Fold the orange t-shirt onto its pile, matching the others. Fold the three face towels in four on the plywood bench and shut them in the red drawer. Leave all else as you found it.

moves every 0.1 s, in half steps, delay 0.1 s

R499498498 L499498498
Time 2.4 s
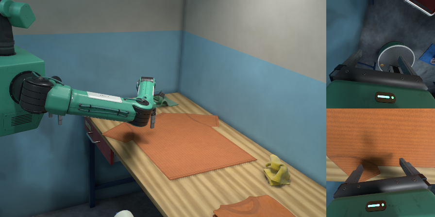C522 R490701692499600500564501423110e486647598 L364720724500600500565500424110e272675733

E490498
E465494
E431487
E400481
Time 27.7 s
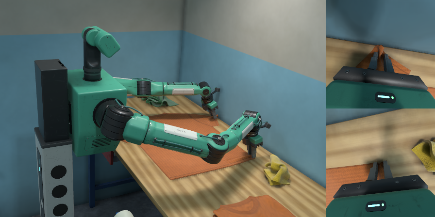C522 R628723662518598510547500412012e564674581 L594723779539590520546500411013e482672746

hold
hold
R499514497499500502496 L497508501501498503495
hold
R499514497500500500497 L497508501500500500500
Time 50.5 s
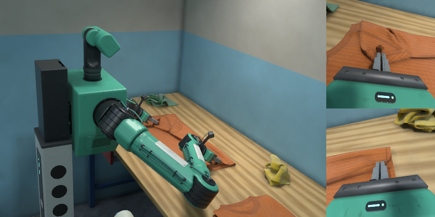C522 R583719638573557538547500412003e547686524 L506718734574555539547500411003e395682774

hold
hold
hold
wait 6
R500488509502500492500 L514474503506500488500
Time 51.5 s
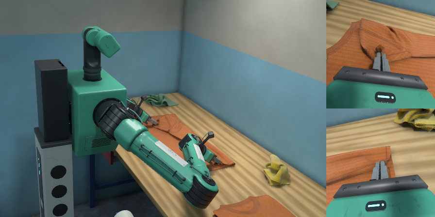C522 R583719638572557538547500412003e547686523 L506719734574556539547500412003e395682773

R502474517507500486500 L530448507513500475500e513504500
R506466523509500482500 L538438509517500471500
R506464523510500480500 L539440507516500470500
R503464524510500480500 L539438507517500468500
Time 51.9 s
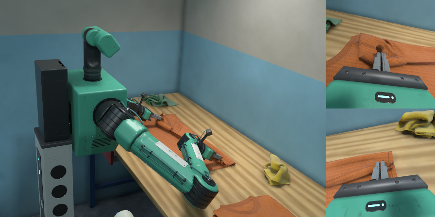C522 R584714641578548541546500411003e548688525 L512709735581539543547500411003e397683773

R504464522510500480500e507506517 L538438509516500470500
R515466519509500482500 L540440514512500477500
R523466516509500482500 L544440520508500484500
R527466514509500482500 L547440522506500489500e532490508
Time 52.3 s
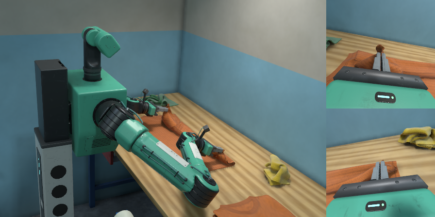C522 R586707646583534544546500411003e549689529 L521696738587519546546500411003e401686773

R525468513509500482500 L546440524505500491500e535486507
R525468513508498484500 L546438524505500491500e535488507
R525470513508500484500 L546442524506500489500e535494502
R527478514506500489500 L548458525505500491500e537498499
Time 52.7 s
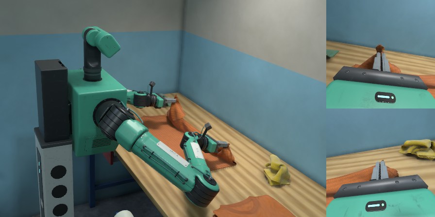C522 R592701649587521545547500411003e549690531 L532684744588511546546500411003e408684774

R528490515 L551474527503500495500e535500498
R530496516 L553482528502500496500e536504496
R531496514 L551484527503498495500e535504498
R529496513 L551484527503500495500
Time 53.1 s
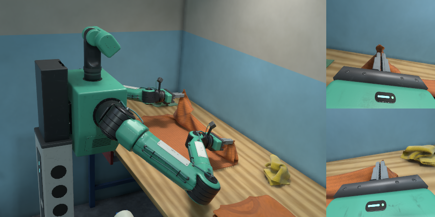C522 R599699653587518546546500411003e551690534 L543678750588506546546500411003e415683774

R528496515 L553486528
R528504515498500504500 L555502529499500502500
R528512515495500509500 L557522529496500507500
R528516515494500511500 L559530530494500511500e545500492
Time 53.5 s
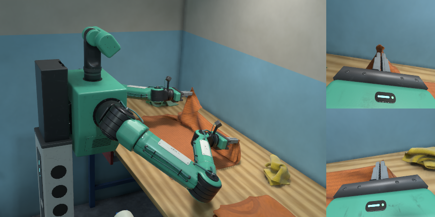C522 R605700656587520545546500411003e552690537 L555678756588506546546500411003e423684773

R528518515494500511500 L559532530494500512500e547496493
R528518515494500512500 L559534530494500511500e548498491
R529518513494500512500e515486523 L559534530494500511500
R525520513493500514500 L553540528493500514500
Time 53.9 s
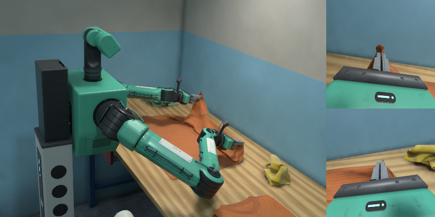C522 R612704660585529544546500411003e554689542 L569686763588515546546500411003e432684771

R521526511491500518500 L546552524491498518500
R520528510490500520500 L544554523490498520500
R520526508490500520500 L544556523490500520500
R521526511490500520500 L546556524490500520500
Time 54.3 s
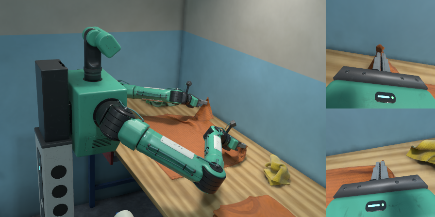C522 R617710662580543542546500411003e557686546 L580697769584529545547500412003e442684769

R520526510491500518500 L543552522491500518500e549486483
R511514506494500511500 L526530511494500512500
hold
hold
